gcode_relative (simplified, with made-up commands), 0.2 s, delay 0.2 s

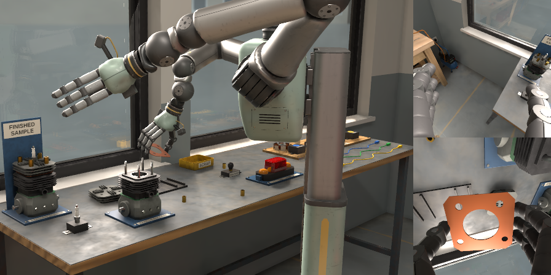R 467 -248 191, 43 -1 -90, 54 81 24, 90, tips 0 -56 145, 23 52 146, 0 52 147, -23 52 146. L 470 421 469, 86 -7 -50, -8 -100 0, 126, tips 0 76 145, 23 -74 147, 0 -74 147, -23 -74 147. Base. Camera -22 1624 661, 16 -96 -22, -99 -16 1

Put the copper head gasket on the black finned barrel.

T1 G91 G1 X6.7 Y45.6 Z15.5 A0.5 B8.4 C-0.1 S75.4
